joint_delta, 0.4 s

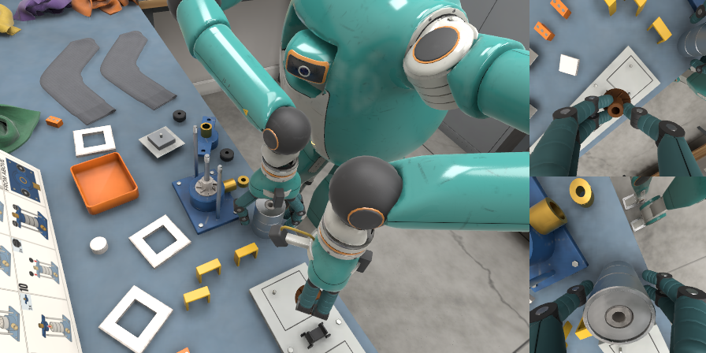R joints 108 -2 -87 79 88 -77 -56, 302 205 30, 0 -1 -100, -94 35 0, 67, tips 0 -43 145, 12 42 147, -12 41 146. L joints 63 111 -56 128 -80 71 -98, 335 398 122, 0 0 -100, -70 -71 0, 11, tips 0 14 144, 12 -14 146, -12 -14 146. Torso joints 449. Base. Camera 560 542 629, -38 -55 -75, -88 45 12

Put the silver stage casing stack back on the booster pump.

R495499496499495504501464t500527496i500479498m500480498 L500500500500500500500489t500482491i500516493m500515494 B500500500
